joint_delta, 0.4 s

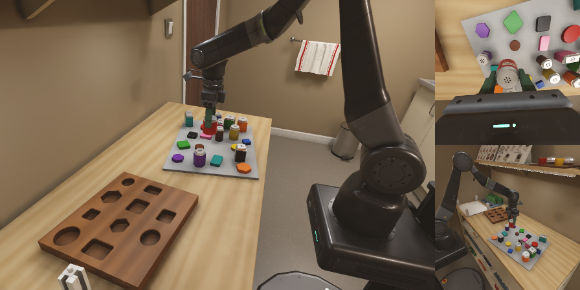R joints 17 38 81 0 62 -17, 535 -219 149, 0 0 -100, 0 -100 0, 48. Torso joints 499. Camera 384 537 497, 13 -86 -50, -98 -20 8

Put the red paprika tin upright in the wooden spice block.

R395509479503512603490
